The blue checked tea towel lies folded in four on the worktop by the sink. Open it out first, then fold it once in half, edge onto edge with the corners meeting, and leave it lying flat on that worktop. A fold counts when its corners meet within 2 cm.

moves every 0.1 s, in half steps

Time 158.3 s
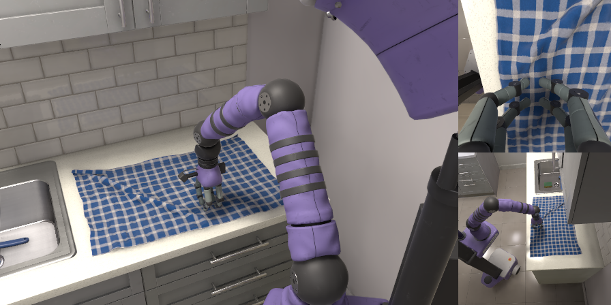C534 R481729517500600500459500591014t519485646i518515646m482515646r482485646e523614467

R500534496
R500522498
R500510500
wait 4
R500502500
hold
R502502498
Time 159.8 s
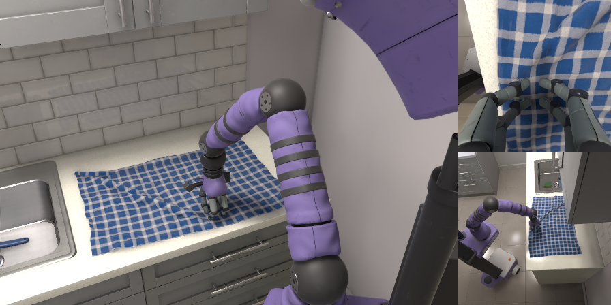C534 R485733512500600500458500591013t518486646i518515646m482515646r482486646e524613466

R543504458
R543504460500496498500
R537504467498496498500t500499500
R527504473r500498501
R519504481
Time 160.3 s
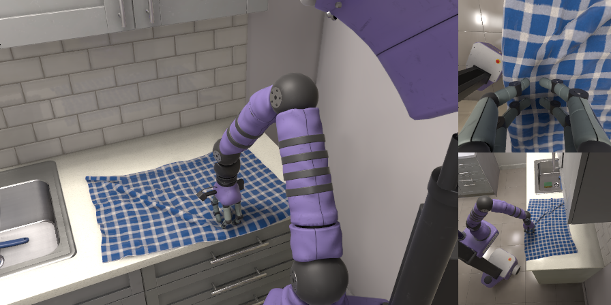C534 R495733503500600501455499589014t518485647i518516647m482515647r482485647e529607460

R512504490r500498500
Ri500500499m500499499
hold
hold
hold
R498476502500498500500t500497500i500502500m500502500r500497500
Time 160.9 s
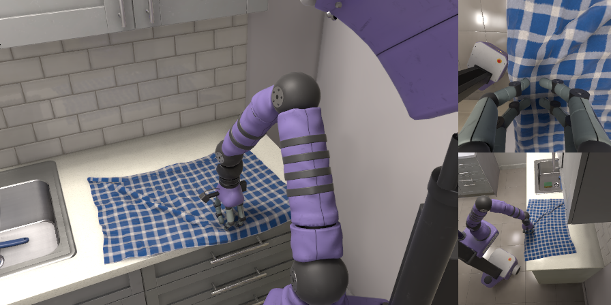C534 R496733502500600500455500589014t518485646i518515646m482515646r482485646e529607460

R494452510t500491500i500507500m500509500r500490500
R481442531t500487500i500513500m500514500r500487500
R468448553t500484500i500517500m500517500r500484500
R457464572498502500500t500483500i500519500m500518500r500483500
R451480580t500483500i500519500m500519500r500482500
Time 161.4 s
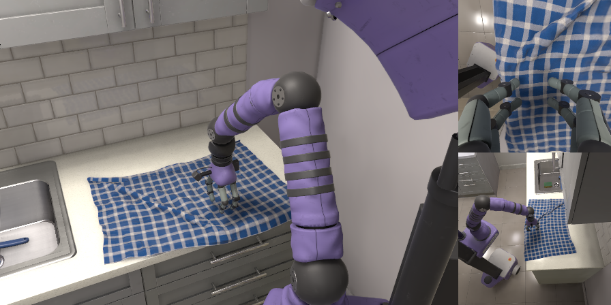C534 R489720513500600500455500589049t518467647i518532646m482532646r482468647e529607460

R449494586500502500500t500482500i500519500m500519500r500482500
R449500586502504500500t500485500i500516500m500517500r500484500
R449502584
R449502584500502500500e468570555
R449504586500502500500
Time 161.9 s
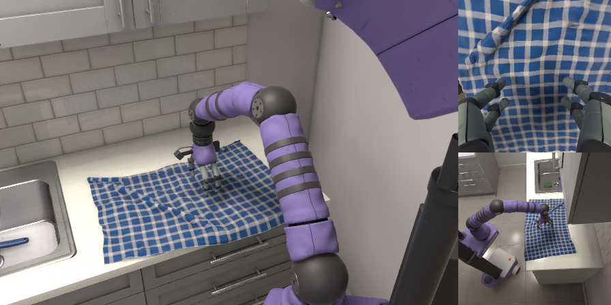C534 R475720536500600499457501590090t518447647i518553646m482553647r482447647e520623475

R449508586502502500500
R451512578502502502500r500499500
R457514572502502502500
R464514563
R470512551504502502500
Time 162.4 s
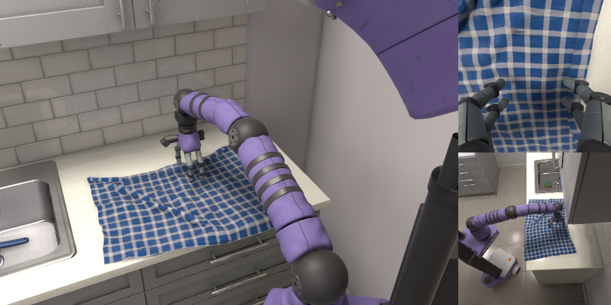C534 R463724556500600499458501591091t518447647i518553646m482554647r482446647e506652487

R481508531
R494502512
hold
R500496502502500500500
R500498502
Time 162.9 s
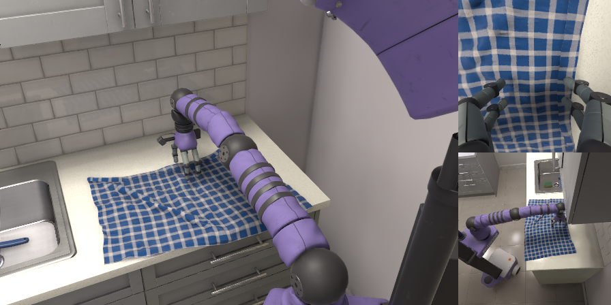C534 R460725560500600500459499591091t518447647i518553646m482554647r482446647e502662488

hold
R500504500m500499500
R500514502
R500526504
R500530504
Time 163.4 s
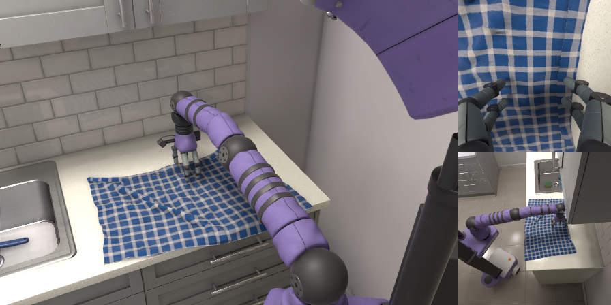C534 R460728561500600501459499591091t518447647i518553646m482553646r482446647e501663488

R498528502
R498520500
R500514500
R502506502
hold
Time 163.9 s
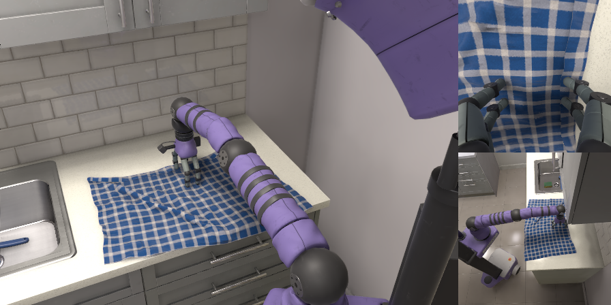C534 R460733561500600501459499591091t518447647i518553646m482553647r482446647e501666488

hold
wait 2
R500500500
R500502498
R500504498
R500504500500502500500
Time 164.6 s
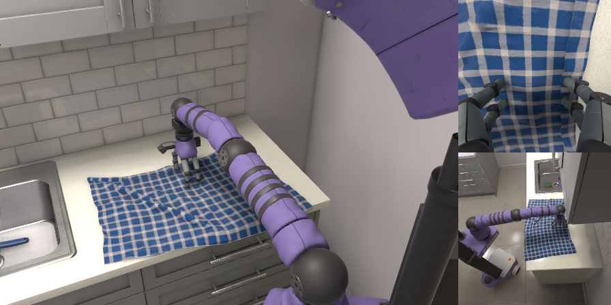C534 R460733561500600501459499591091t518446647i518554646m482553646r482446647e501666488

R500506500r500501500
R500506500500500500500r500501500
Rt500496500i500504500m500505500r500497500
R502506496t500491500i500511500m500511500r500490500
R504508492t500486500i500519499m500519499r500482499
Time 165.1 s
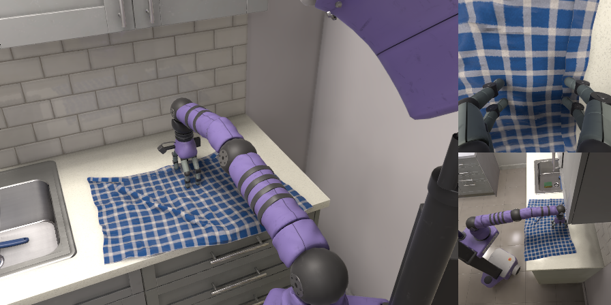C534 R460733561500600501459499591098t518443647i518557647m482557647r482445647e502664488

R504508492t500486501i500524498m500525498r500474498
R502506492i500520496m500520496r500476496
R502506492t500493500i500508499m500504500r500485496
R504506492t501494499i500496502m500493502r500501501
R504504494t501496498i500493503m500495501r500508503
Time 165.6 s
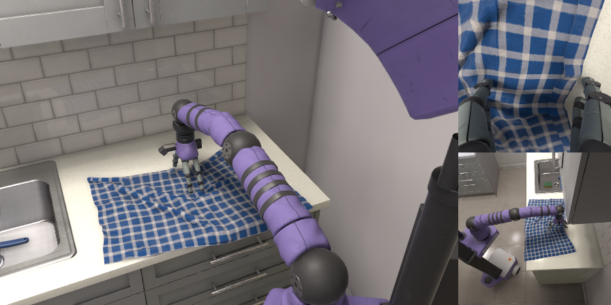C534 R461734559500600500460500591126t518425647i518580645m482575648r482416643e504659488

R504504494i500494502m500504497r500510503
R504504492m500505496
R504504492t500501500m500505495
R504504492m500504494r500502501
R504506492t499502501m500500495r500502501
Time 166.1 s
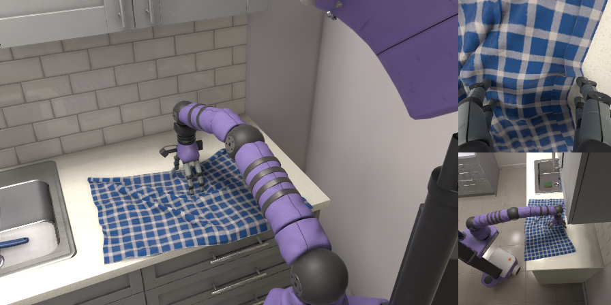C534 R462734557500600501459499591126t519424645i518574647m482576646r482426646e506654487

R504506492m500499500
R502506492t499502501m500498502
R502506492m500498503
R502506492t500502501
hold
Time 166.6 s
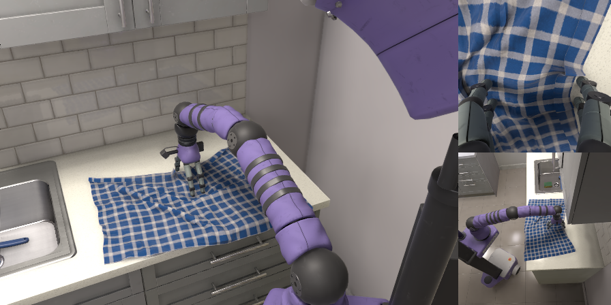C534 R463734555500600500459500591126t518425646i518574647m482575646r482427647e507651487

Rr500500501
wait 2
Rt501501501
R500496500500500500500r500501500
R498482500502500500500
R496474500504504502500t500504500i500496500m500496500r500504499
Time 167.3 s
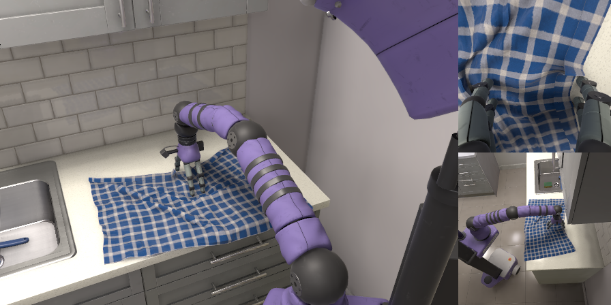C534 R463732554500600500460500591126t519427647i518574647m482574646r482427647e507650486

R496476500502518502500t500509499i500490500m500490500r500509499
R498486502500530500500t500510499i500488500m500488500r500510499
R496490502500534500500t500509500i500489500m500489500r500511500
R496490500500534500500t500507500i500489500m500489500r500512500
R496488500500534500500t500506500i500489500m500489500r500512500
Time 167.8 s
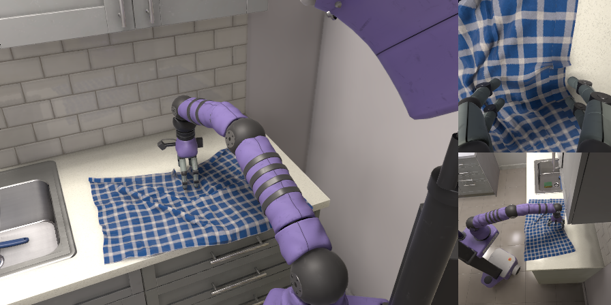C534 R462728555500600501484499599103t519440647i518559647m482559647r482442647e505648485

R496492500500534500500t500506500i500489500m500489500r500511500
R494492500500534502500t500506500i500489500m500489500r500512500
R492492502500532500500t500507500i500489500m500489500r500512500
R492494502500532500500t500508500i500489500m500488500r500512500
R492498500500534500500t500509500i500489500m500488500r500512500
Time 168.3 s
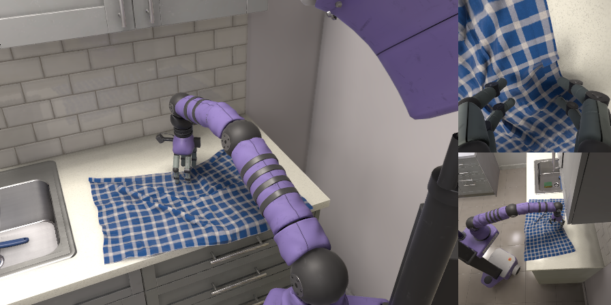C534 R460726555500600501516500599076t519450647i518542647m482542647r482460647e503649484

R494496500500534500500t500509500i500488500m500488500r500512500
R492496500500534500500t500509500i500488500m500488500r500512500
R492496502500534500500t500509500i500488500m500488500r500512500
R494496502500532500500t500512500i500489500m500489500r500505500
R492498500500532500500t500512500i500494500m500494500r500505500
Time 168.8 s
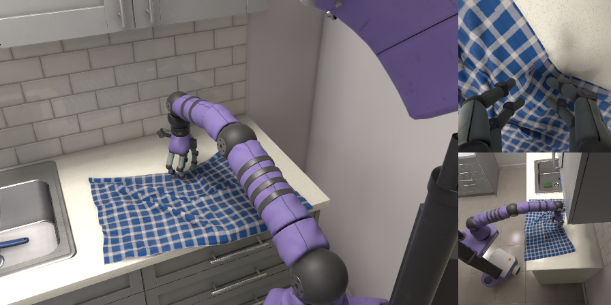C534 R458725555500600501547500588045t519465647i518525647m482525647r482476647e500652484

R492498500500534500500t500513500i500496500m500496500r500503500
R492498500500534500500t500504499i500493499m500494499r500507499
R492498502500534502500t500501500i500498500m500499500r500501500
R492500502500534500500t500501500m500499500r500501500
R492500502500532500500t500508499i500494498m500494498r500506498
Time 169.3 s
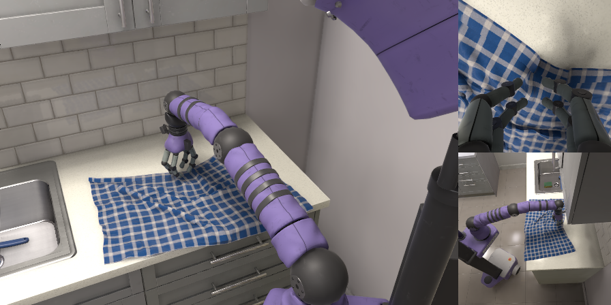C534 R456724556500600501573500568029t519474647i518520647m482520647r482480647e498655484

R490500500500532500500t500503500i500501500m500501500r500499500
R492498500500534500500t500502500i500502500
R492500500500534500500
R492500500500528500500
R496500500500516500500
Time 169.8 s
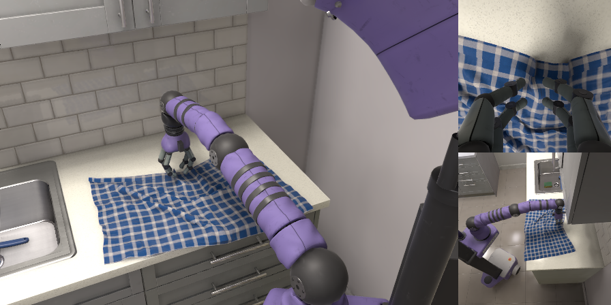C534 R453725556500600501590500543026t519479647i518521646m482520646r482479646e496659484

hold
hold
hold
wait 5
R498512504
R498526506
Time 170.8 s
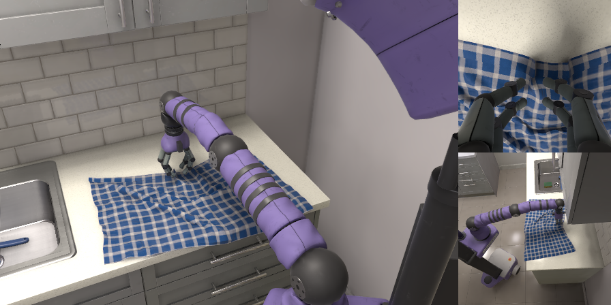C534 R453725556500600501591500541026t519479647i518521647m482520647r482479646e495661484

R498530504
R498520502
R498510500
hold
hold
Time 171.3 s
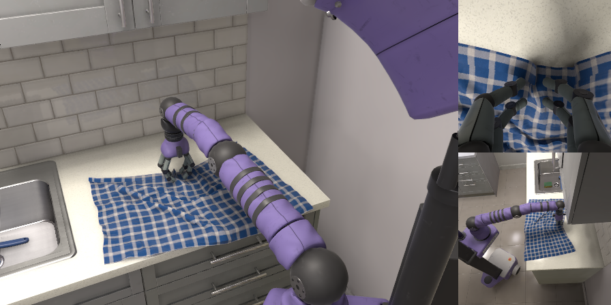C534 R453730557500600501591500541026t519479647i518521647m482520647r482479646e495665485

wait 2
Rt500505500i500495500m500495500r500505500
hold
Rt500505500i500495500m500495500
Rt500505500i500495500m500495500r500505500
Rt500505500i500495500m500495500r500505500
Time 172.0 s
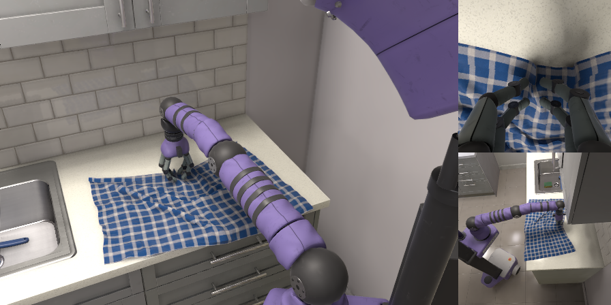C534 R453730557500600501591500541015t519485647i518515647m482515647r482484646e495665485

Rt500505500i500495500m500495500r500505500
Rt500505500i500495500m500495500r500505500
Rt500505500i500495500m500495500r500505500
Rt500505500i500495500m500495500r500505500
Rt500505500i500495500m500495500r500505500
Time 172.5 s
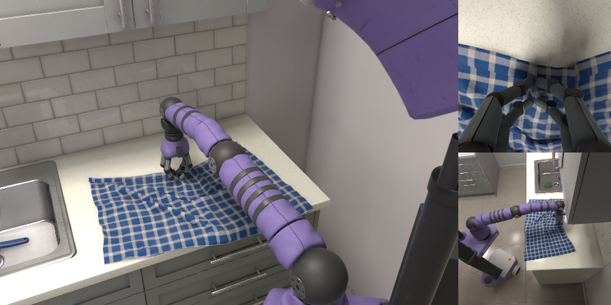C534 R453730557500600501591500541002t519492647i518509647m482508647r482491647e495665485

Rt500506500i500494500m500495500r500505500
Rt500507499i500493499m500494500r500506500
Rt500503498i500496498m500493499r500507499
Rt500507497i500491496m500493497r500506497
Rt500513494i500483493m500486493r500514493
Rt500518492i500476489m500479488r500521489
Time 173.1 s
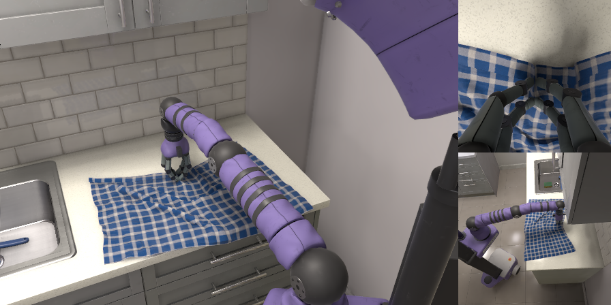C534 R453730557500600501591500541000t519493648i518509648m482505647r482494647e495665485

Rt500519491i500474487m500477487r500523488
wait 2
Rr500522488
R500490500
R500474502500500502500
R500462502502502502500
R500460502504502502500
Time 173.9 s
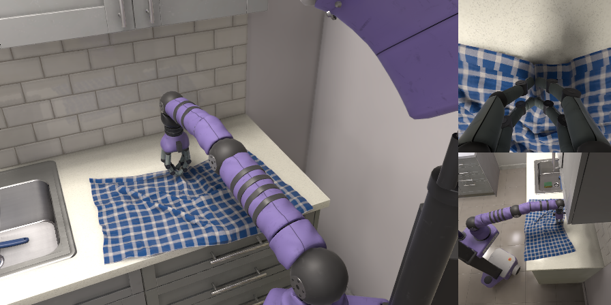C534 R452724557499600502592500540000t519493648i518509648m482505647r482494647e495663484

R500468502
hold
hold
hold
hold
R494482510508498506500
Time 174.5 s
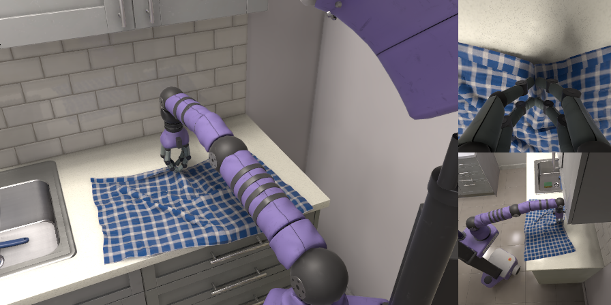C534 R453722558498600503592500540000t519493648i518509648m482505647r482494647e495661484

R489464524516498509500
R485454539522500513500
R480460551525500515500
R476468555527500515500
R474476555526500513500
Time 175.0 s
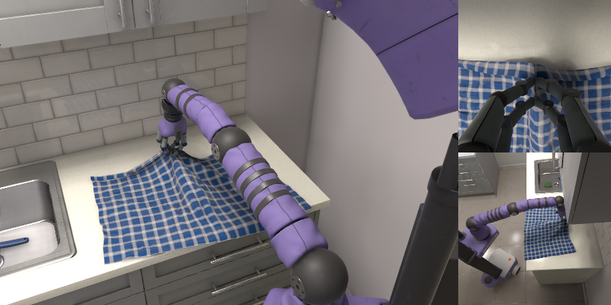C534 R447712569487596523591503541000t519493648i518509648m482505647r482494647e497653483

R478484547522500511500
R485492537516500509500
R493496520510500506500
R496498508
hold
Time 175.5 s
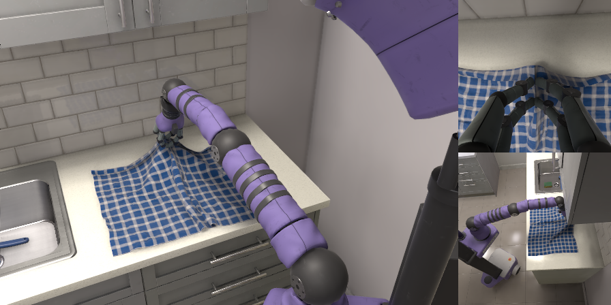C534 R444709578480592535591504542000t519493648i518509648m482505647r482494647e497655483

hold
hold
hold
hold
R502524500498500500500
R502548500
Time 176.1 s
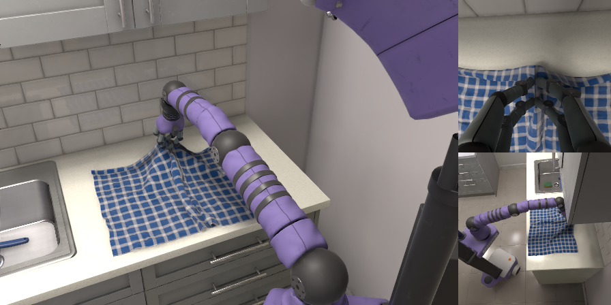C534 R444713577480592534591504541000t519493648i518509648m482505647r482494647e497656484

R500562502496500498500
R500558500
R500550500498500498500
R502532500m500478488
R500518500t500512494i500482491m500486492r500514492
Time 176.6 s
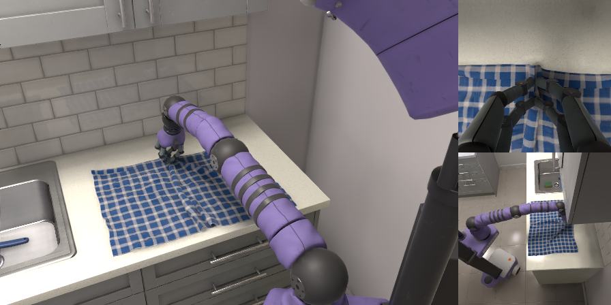C534 R444726578482593532591504541000t519493648i518509648m482505647r482494647e496663485

Rt500499497i500497496m500501497r500500497
Rt500491498i500507498m500511499r500490499
Rt500490499i500509499m500512500r500489500
Rt500490500i500510500
Rt500496500i500505500
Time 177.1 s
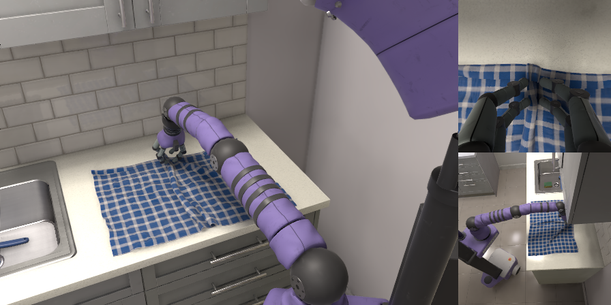C534 R444726578482593532591504541019t519482647i518517646m482516647r482484647e496663485

Ri500501500
Rt500501500
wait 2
R506480498498500498500
R512460496496500496500
R530446495494500496500
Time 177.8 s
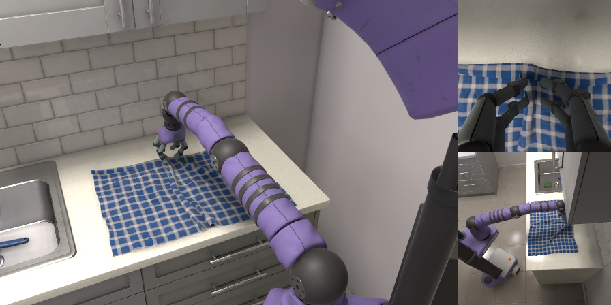C534 R446721577483594530591503541018t519483646i518517646m482517647r482483647e496663485

R550446494492500494500
R574456493488500490500
R588474493484500489500
R596490496482502489500
R600498496482502489500
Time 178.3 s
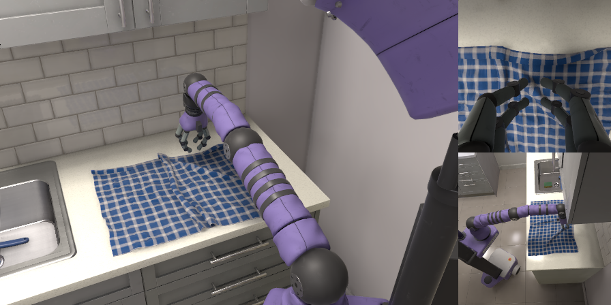C534 R468713575492598518591500541018t519483646i518517646m482517647r482483647e504657488

R600504496482500489500
R600504496484500491500
R598508496486500493500
R598508496486500495500
R598518500488500496500
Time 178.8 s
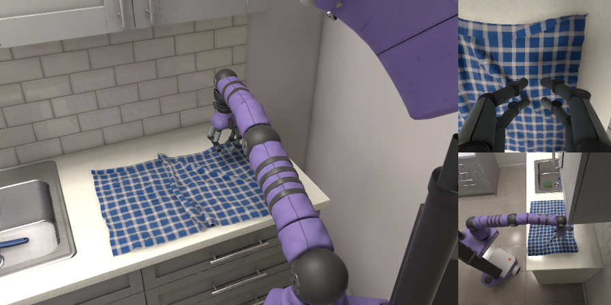C534 R496715575499600503591500541018t519483646i518517646m482517647r482483647e516657492

R594526505490500496500
R586528505
R574534507
R558528506e538494507
R540524505e528504507
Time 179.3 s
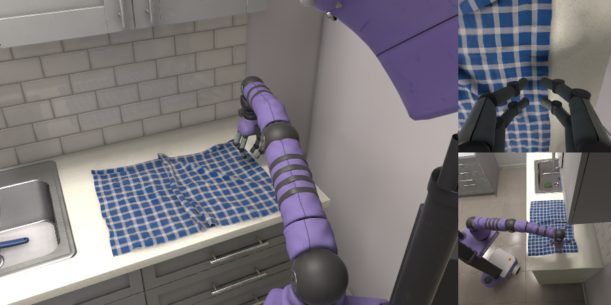C534 R516723576500600500591500541018t519483646i518517646m482517647r482483647e528656494

R520512503500500500500e512504506
R506504500
hold
hold
R496510500
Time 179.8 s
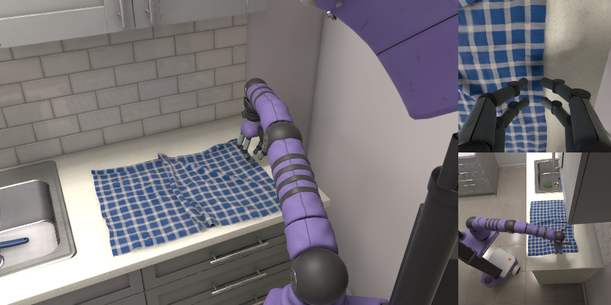C534 R518724576500600500591500541018t519483646i518517646m482517647r482483647e530656494

R492524498
R492532498
R496532498
R498526498
R498516500
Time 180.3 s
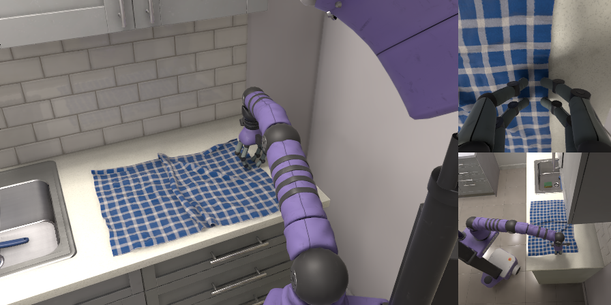C534 R516732576500600499591500541018t519483646i518517646m482517647r482483647e529658495

R498508500
R500502500
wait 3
R500500500
R500502500
hold
R502502500
R508504502
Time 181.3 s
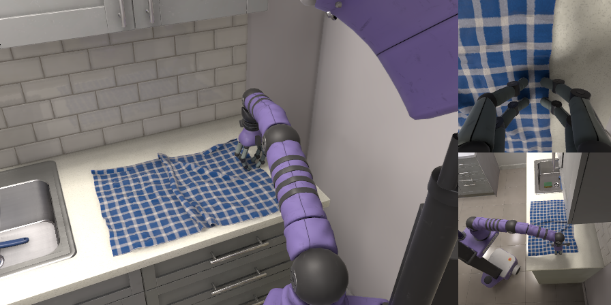C534 R516733576500600500591500541018t519483646i518517646m482517647r482483647e529659495

R518502505
R530502509502500500500
R538504513
R549504514
R553504516
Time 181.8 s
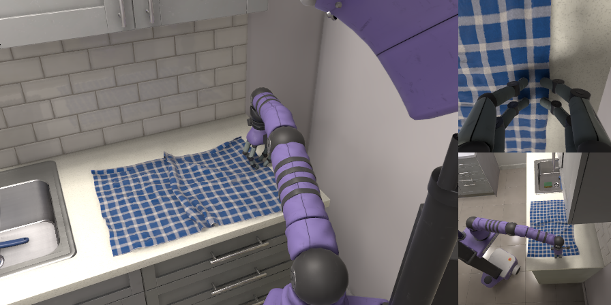C534 R525733579500600501591500541018t519483646i518517646m482516646r482483647e533662496

R551504514502500500500
R544504512
R534504509502500500500m500502500
R524504507504500500500r500501500
R514504503m500503501
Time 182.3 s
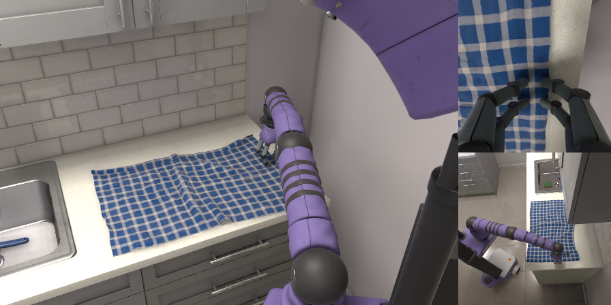C534 R535733581500600503591499541018t519483646i518517646m482516646r482483646e538665497

hold
hold
hold
hold
R498486502506500504500i500501500m500503501r500499500
R496472502512498508500t500497500i500504500m500506501r500496501
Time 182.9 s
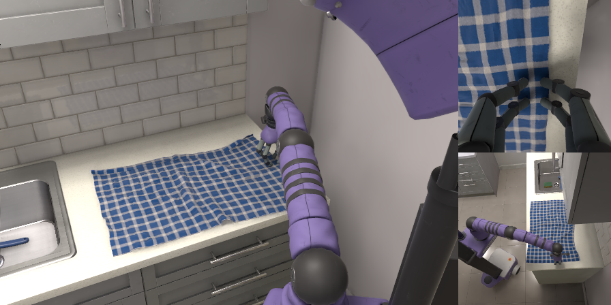C534 R535732582499600505591499541018t519483646i518517646m482518647r482484646e539661496

R492458502517498513500t500491500i500509500m500510500r500490500
R486454507519498515500t500486500i500514500m500513499r500486500
R481456515521496515500t500483500i500517500m500515499r500483500
R475464523521496517500t500483500i500518500m500517500r500482500
R469478533521498517500t500482500i500519500m500518500r500481500
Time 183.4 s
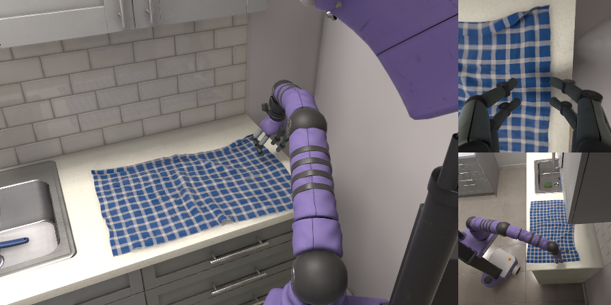C534 R530721585485596522590504544055t519464647i518535647m482535646r482465647e544644490

R465492537521498517500t500486500i500515500m500515500r500485500
R463500539521498517500m500509500
R465500541521498517500
R465502541521496517500
R465504539521496515500
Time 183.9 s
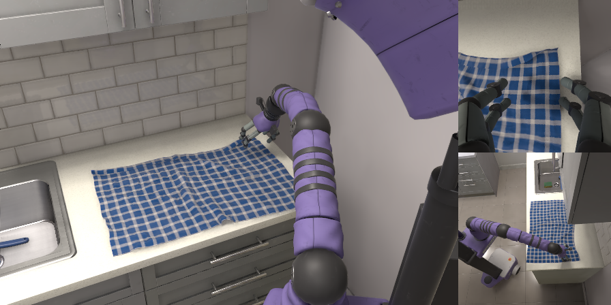C534 R520720597469587539588510547083t519450647i518549647m482549647r482451647e546647492

R467508541521498515500
R467512541519498515500
R473520539512498512500
R479524535508500506500
R483522529504500504500
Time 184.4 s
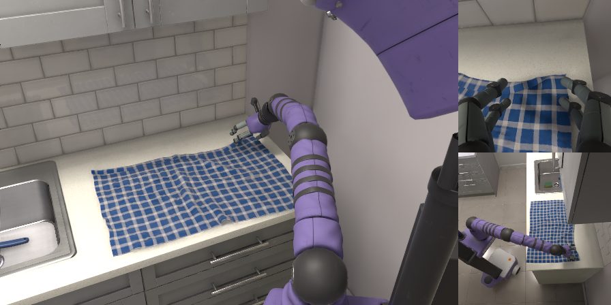C534 R512724608460577550586513550083t519450647i518549647m482550647r482451647e545660496

R491516518
R496510510502500502500
hold
hold
hold
